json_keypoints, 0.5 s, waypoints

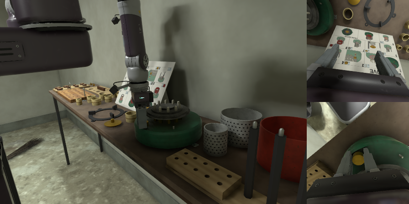R 315 -65 81, -1 0 -100, 41 91 -1, 31. L 487 241 337, 0 -1 -100, 0 100 -1, 94. Base. Camera -36 -625 352, 57 77 -28, 80 -60 -6
{"right": {"points": [315.7, -64.7, 200.6, 304.6, -88.5, 80.8, 325.4, -42.0, 80.5]}, "left": {"points": [486.8, 242.0, 457.2, 486.9, 297.9, 336.7, 486.9, 183.9, 337.7]}, "base": [0.0, 0.0, 0.000]}

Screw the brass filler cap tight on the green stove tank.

{"right": {"points": [316.2, -63.7, 201.0, 298.0, -92.4, 81.3, 332.4, -36.2, 80.8]}, "left": {"points": [487.2, 240.4, 457.5, 486.9, 297.4, 337.5, 486.9, 183.4, 337.5]}, "base": [0.4, -0.1, 0.001]}
